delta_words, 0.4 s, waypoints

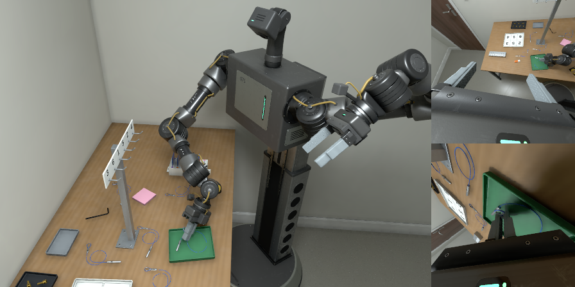R -86 1036 854, -41 77 -49, 59 64 50, 5. L 242 454 622, -70 67 -23, 4 36 93, 110. Camera 1063, 1 57 82, 100 -3 0

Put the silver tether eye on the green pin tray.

R right 1 up 2 tipaway 0 open 17 L right 0 tipaway 0
